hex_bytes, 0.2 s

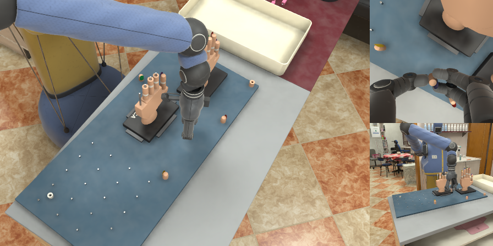R 72 1014 605, 1 100 -1, 11 1 99, 5, tips 0 -16 158, 15 11 159, -15 13 160. Camera 1101, 5 85 52, 100 -6 0

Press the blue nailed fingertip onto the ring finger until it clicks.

8CE8255F381B7F453EFFF8008107F38007E37EF8007F27F2
